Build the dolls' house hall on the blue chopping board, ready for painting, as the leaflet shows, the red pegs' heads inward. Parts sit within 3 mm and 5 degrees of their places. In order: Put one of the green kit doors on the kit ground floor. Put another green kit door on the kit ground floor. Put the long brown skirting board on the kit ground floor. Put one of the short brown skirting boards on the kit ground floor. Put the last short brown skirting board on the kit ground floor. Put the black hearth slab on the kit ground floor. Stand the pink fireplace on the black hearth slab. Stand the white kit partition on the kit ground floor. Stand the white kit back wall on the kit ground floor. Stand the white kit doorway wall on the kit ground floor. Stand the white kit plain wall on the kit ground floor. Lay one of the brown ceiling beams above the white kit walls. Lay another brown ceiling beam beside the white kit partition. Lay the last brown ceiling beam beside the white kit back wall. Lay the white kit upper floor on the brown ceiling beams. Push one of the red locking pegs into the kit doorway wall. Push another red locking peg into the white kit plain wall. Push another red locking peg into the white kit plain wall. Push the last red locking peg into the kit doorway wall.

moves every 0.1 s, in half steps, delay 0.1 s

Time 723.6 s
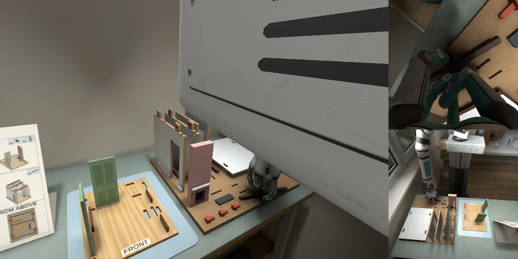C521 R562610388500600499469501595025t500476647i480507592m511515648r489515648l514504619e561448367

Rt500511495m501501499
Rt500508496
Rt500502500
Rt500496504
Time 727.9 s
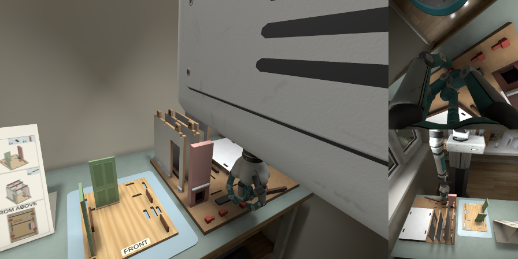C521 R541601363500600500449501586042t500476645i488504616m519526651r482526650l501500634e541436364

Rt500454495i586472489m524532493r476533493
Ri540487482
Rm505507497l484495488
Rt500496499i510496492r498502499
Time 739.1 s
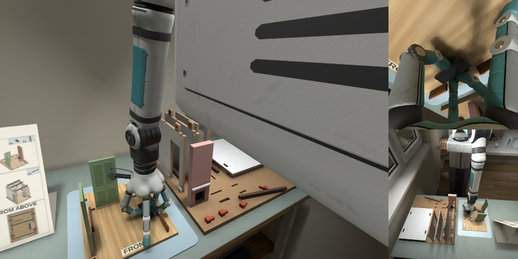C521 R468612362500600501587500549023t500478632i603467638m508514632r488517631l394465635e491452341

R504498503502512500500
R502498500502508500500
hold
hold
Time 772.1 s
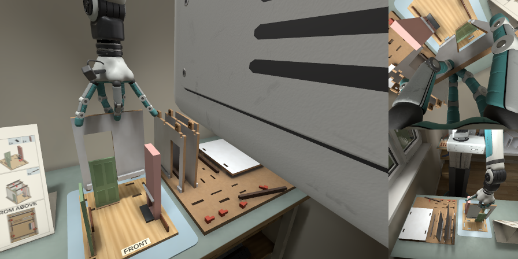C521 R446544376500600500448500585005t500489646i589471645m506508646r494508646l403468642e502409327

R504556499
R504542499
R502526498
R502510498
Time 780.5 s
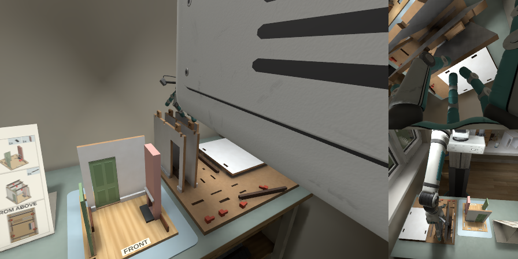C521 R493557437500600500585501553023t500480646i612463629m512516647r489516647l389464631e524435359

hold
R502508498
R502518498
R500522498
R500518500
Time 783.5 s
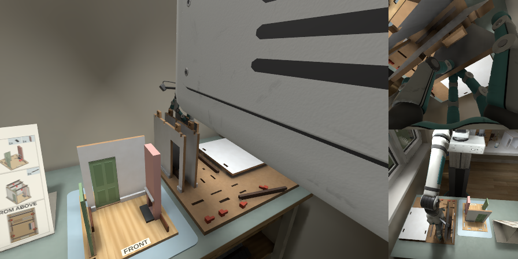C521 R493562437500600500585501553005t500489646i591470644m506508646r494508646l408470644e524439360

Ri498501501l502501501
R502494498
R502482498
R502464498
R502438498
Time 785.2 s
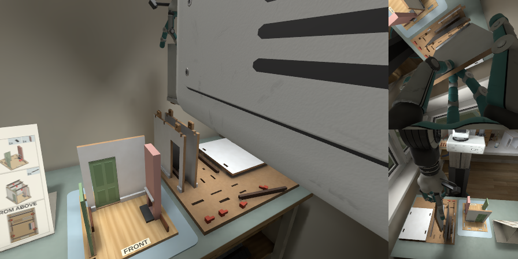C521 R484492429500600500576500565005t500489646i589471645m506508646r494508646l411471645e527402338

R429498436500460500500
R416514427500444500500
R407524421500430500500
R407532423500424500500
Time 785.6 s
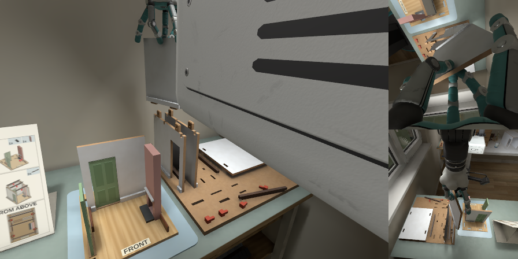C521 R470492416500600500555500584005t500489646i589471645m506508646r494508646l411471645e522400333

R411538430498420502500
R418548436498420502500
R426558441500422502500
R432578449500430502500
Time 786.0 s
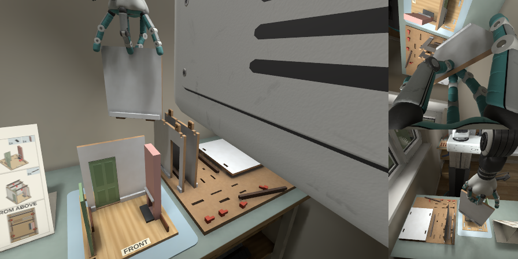C521 R450502401500600500498500600005t500489646i589471645m506508646r494508646l411471645e513402329

R441596454500440500500
R458614466500456500500
R474622477500470502500
R488622488500484502500
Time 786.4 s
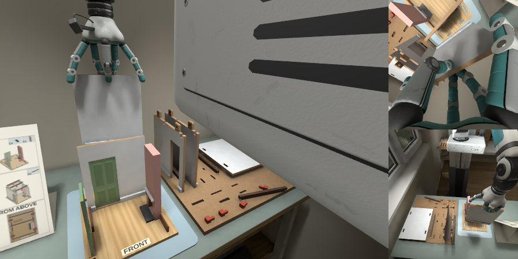C521 R436523391501600500454501589005t500489646i589471645m506508646r494508646l411471645e502412330

R497618495502494502500
R502604498
R504584499
R502556498
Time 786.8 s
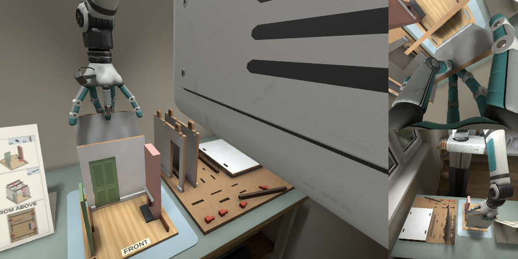C521 R434550389500600500447500585005t500489646i589471645m506508646r494508646l411471645e495426334

R504536499
R504514499
hold
R502494500
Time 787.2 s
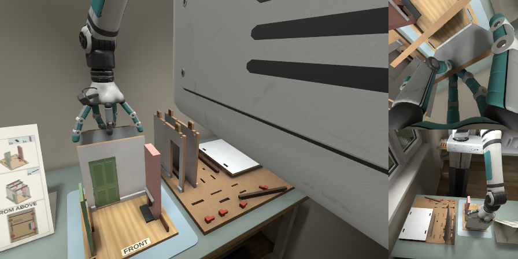C521 R434559389500600500448500585005t500489646i589471645m506508646r494508646l411471645e493432336

hold
hold
R502498498500496500500m488481485r513480484
R500502500
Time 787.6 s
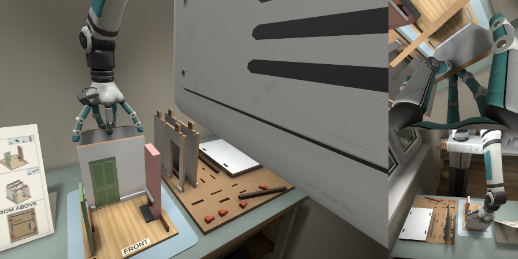C521 R434559389500600500448500585005t500489646i589471645m506508646r494508646l411471645e493432336

R500500500498498500500
R502498498
hold
hold
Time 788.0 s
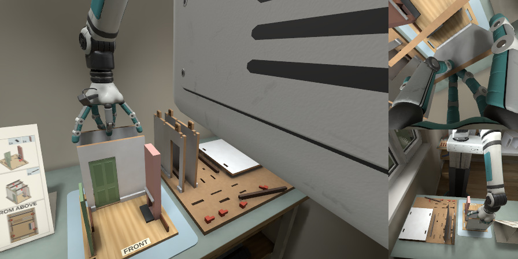C521 R434560390500600499446501584005t500489646i589471645m506508646r494508646l411471645e493433336

hold
hold
hold
R504496499
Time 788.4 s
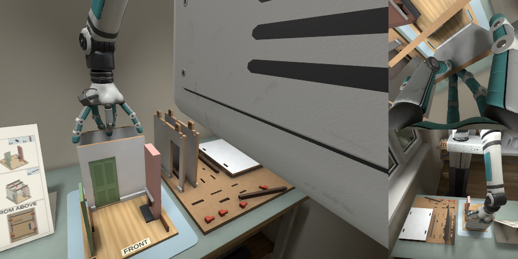C521 R434560389500600499446501584005t500489646i589471645m506508646r494508646l411471645e493433336

hold
hold
hold
R504496501
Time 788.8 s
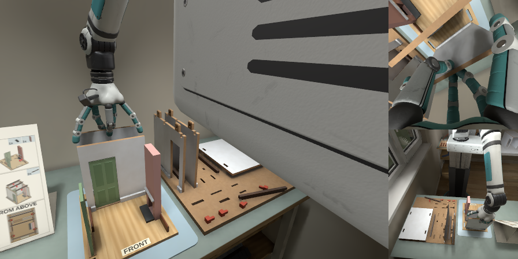C521 R434560389500600499446501584005t500489646i589471645m506508646r494508646l411471645e493433336

R504496503
R504498503
hold
R502498498
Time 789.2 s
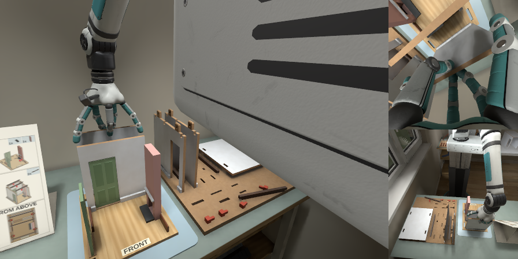C521 R434560390500600499446501584005t500489646i589471645m506508646r494508646l411471645e493433337

R502500498
hold
R502500500
R502500500
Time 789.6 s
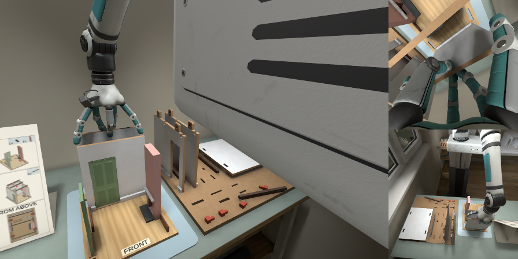C521 R434561390500600499446501584005t500489646i589471645m506508646r494508646l411471645e493434337

R502502498
R502502498
R502504498
hold
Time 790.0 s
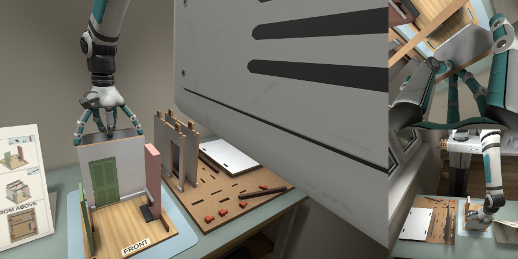C521 R434563390500600499446501584005t500489646i589471645m506508646r494508646l411471645e493435337

R504500499
hold
hold
R502496498
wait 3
R504498499t500515491m493488492r508487491
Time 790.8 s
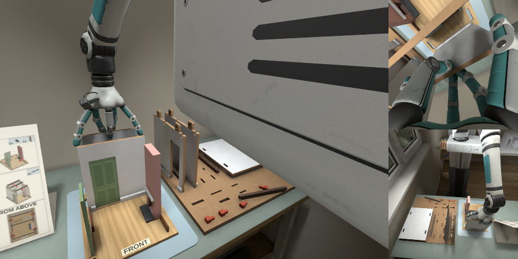C521 R434563390500600499446501584005t500489646i589471645m506508646r494508646l411471645e493435337

R504500499t500503499m499498499r501498499
R504502499t500499500m500501500r500501500
Rr500501500
Rt500500499m500500499r500500499
Rt500500499m500500499r500500499
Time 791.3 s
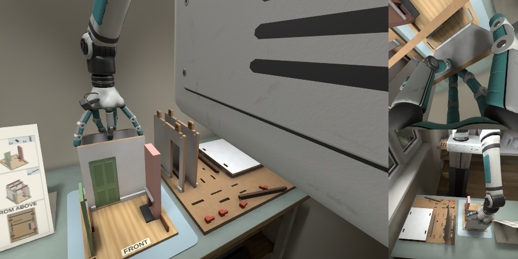C521 R434563390500600499446501584009t500487647i589471645m507510647r493510647l411471645e493436337

Rt500497499m502503499r498503499
Rt500493500i511496494m504505500r496505500l489497494
Rt500493500i516495491r496505500l485495491
Rt500496501i516495490r497504501l482494488
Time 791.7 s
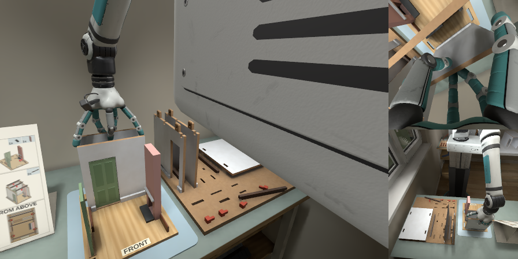C521 R434563390500600499446501584020t500481646i598468641m510514646r490514646l402468641e493436337

Rt500500501i512496491m501502501
Ri508497493l492497493
Rt500501500i506498495l495499496
Rl497499497
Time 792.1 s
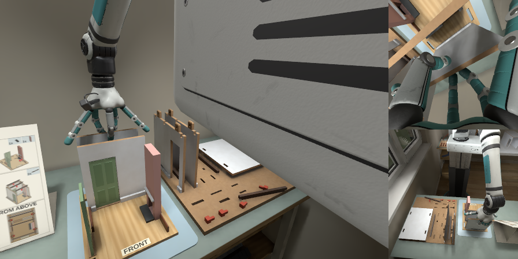C521 R434563390500600499446501584023t500481647i611464631m511515647r489516647l390464632e493436337

Ri502499498
hold
hold
hold
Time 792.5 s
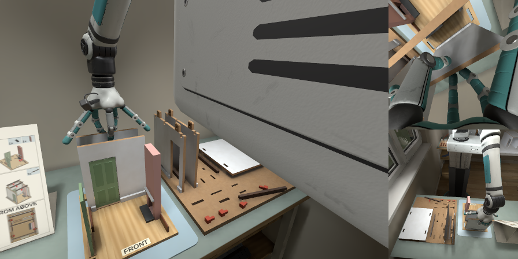C521 R434563390500600499446501584023t500481647i612463629m511516647r488516647l388463629e493436337

R504482501
R506466499500502500500
R521458496500512500500
R542460494500526500500
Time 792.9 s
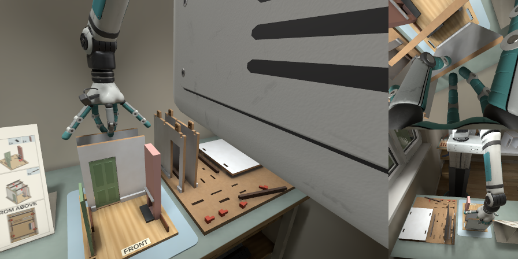C521 R434559390500600499448501585023t500481647i613463629m511516647r488516647l387463629e493433337

R571466491500544500500
R594474487500560500500
R607482492500572500500
R608484502500578500500
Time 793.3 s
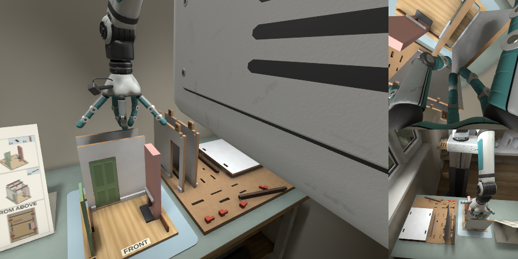C521 R451553388500600499482500598023t500481647i613463629m511516647r488516647l387463629e501420336

R594484522500580498500
R577482543500580498500
R558482570500578500500
R543480587500576500500
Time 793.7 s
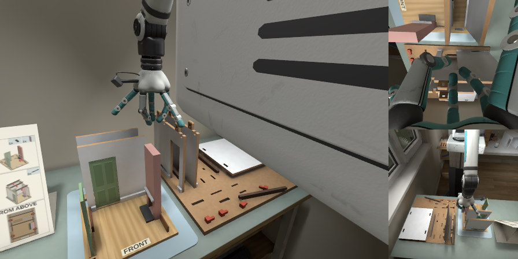C521 R469549395500600500541500591023t500481647i613463629m511516647r488516647l387463629e511412338

R532490589500570500500
R524504580500560500500
R515524560500544500500
R511540539500528498500
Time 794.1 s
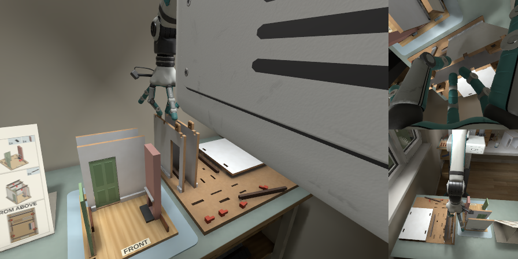C521 R475549414499600499580501560023t500481647i613463629m511516647r488516647l387463629e515419346

R506542520502514498500
R505534505502506500500
R502520498
hold
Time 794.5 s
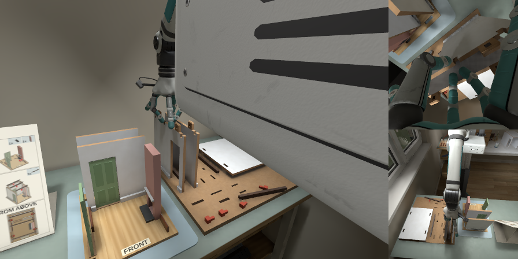C521 R476558418500600500586500552023t500481647i613463629m511516647r488516647l387463629e515427351

R502498498
hold
R502500498
R502508498
R502516498
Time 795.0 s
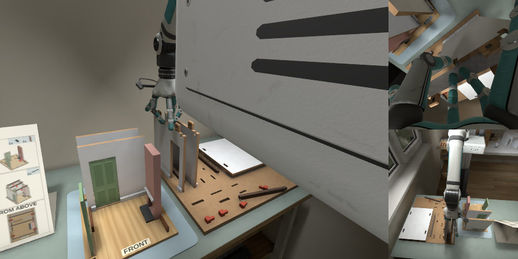C521 R476558418500600500585500552023t500481647i613463629m511516647r488516647l387463629e514428351

R502520498
R500520500
hold
R502502498
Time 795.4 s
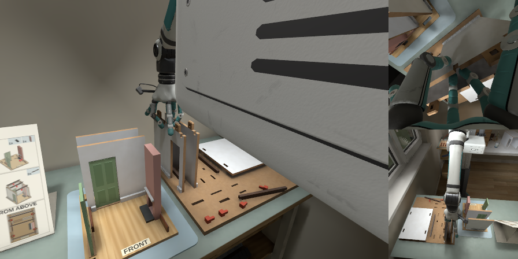C521 R476563417500600500585500552023t500481647i613463629m511516647r488516647l387463629e514431352

hold
hold
Rt500502500m499498500r501499500
Rt500505500m497496500r503496500
Rt500505500m497495500
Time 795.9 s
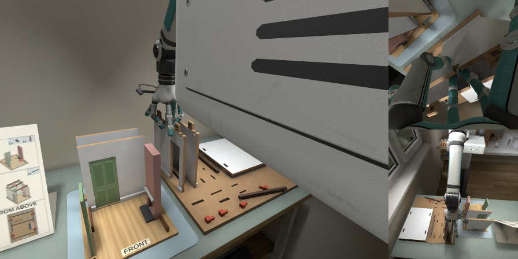C521 R476563417500600500585500552022t500481647i613463629m511515647r489516647l387463629e514431352

Rt500505500m497495500r503496500
Rt500505500m496495500r503496500
Rt500505500m496495500r503496500
Rt500500499m499499499r504495499
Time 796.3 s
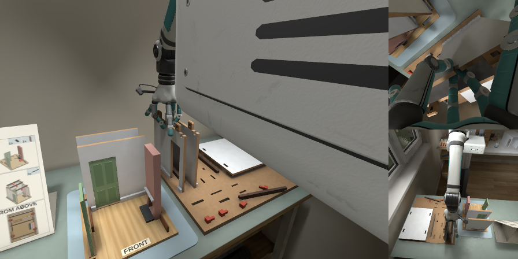C521 R475563417500600500585500552010t500487647i613463629m508510648r492511647l387463629e514431352

Rt500506497m496494496r503496497
Rt500516490i496502503m491487490r508489491l504501504
Rt500525483i494502505m486481485r512484486l506502505
Rt500526481i494502505m485479483r514481484l506502505
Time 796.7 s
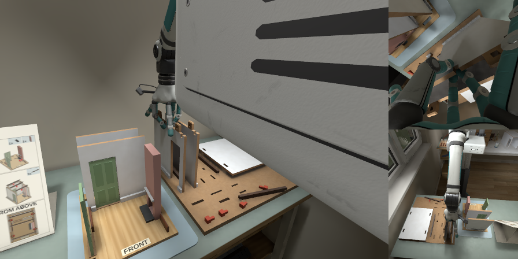C521 R476563417500600500585500552006t500489647i610464631m506509647r493509646l389464631e514431352

Ri494502505m486480483l506502505
Ri494502505r513482485l506502505
Ri494502504l506502505
Ri494502504l506502504
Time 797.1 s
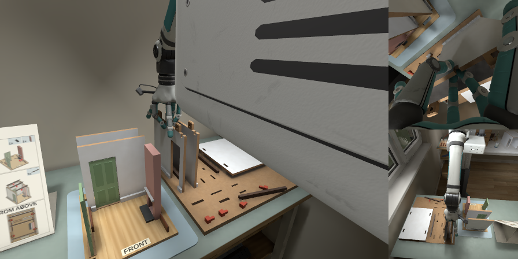C521 R476563417500600500585500552005t500490646i602467638m506508647r494509646l397467638e514431352

R502494500i494502504
R502482500i493502504
R502466498i493502504l504501502
R504442499i494502503m487479483l505502503
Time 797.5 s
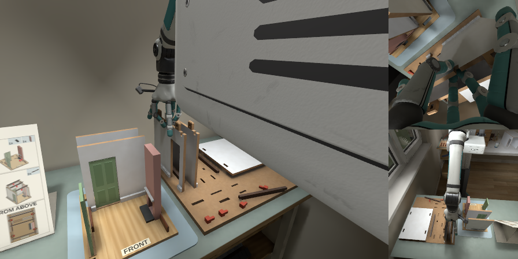C521 R475560418500600500585500552005t500490646i594469643m506508647r494509646l403468641e514429351

R505420497i495502502l505502503
R502396498
R502382498
R502372500
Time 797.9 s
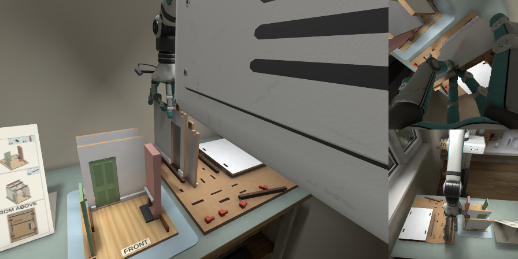C521 R475543418500600500585500552005t500490646i589471645m506508647r494509646l407470644e516420348

R504370499l502501501
R504378499
R503392496
R492412488
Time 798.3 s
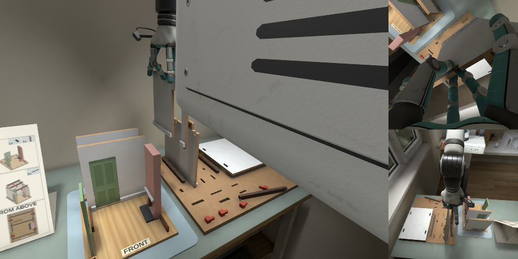C521 R476514417500600500585500552005t500490646i589471645m506508647r494509646l409471644e522405338

R480430474
R464446453
R448460431
R435476414
